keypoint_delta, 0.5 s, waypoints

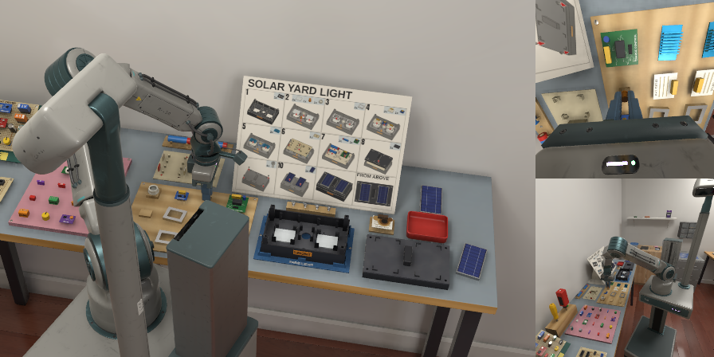R -112 1424 1452, 0 100 0, -17 0 -99, 11. Base. Camera 1453, 2 69 73, 100 -3 0

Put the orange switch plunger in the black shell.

R518440487500500496501500505 B500500500
